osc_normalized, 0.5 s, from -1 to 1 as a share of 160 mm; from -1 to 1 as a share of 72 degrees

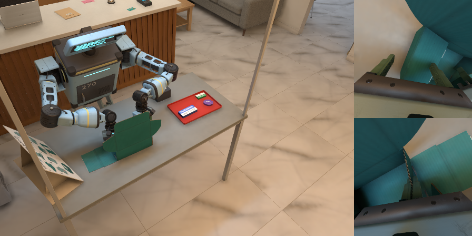R 515 -96 859, 41 -13 -91, -31 -95 -1, 2. L 498 116 909, 24 -8 -97, 13 -99 11, 94. Base. Camera 1581 -467 2178, -57 44 -70, 58 81 4

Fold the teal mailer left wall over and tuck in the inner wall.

[0.000, 0.000, 0.000, 0.000, 0.000, 0.000, 1.00, -0.203, -0.050, -0.015, -0.093, 0.087, 0.385, -0.81, 0.000, 0.000, 0.000]
